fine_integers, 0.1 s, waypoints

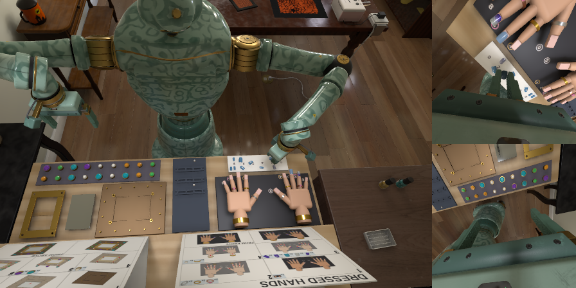R 368 -294 1045, 0 0 -100, 0 -100 0, 110. L 417 362 862, 0 0 -100, 62 -79 0, 14. Base. Camera 783 75 1682, -47 7 -88, 5 100 5
36759,-29393,104475,-31404,4,37,11000,41651,36178,86209,29665,10288,29,1359,0,0,0

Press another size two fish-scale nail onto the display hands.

36808,-29359,104506,-31417,0,11,11000,42709,31939,85779,30541,7323,15,1176,-22,-16,7
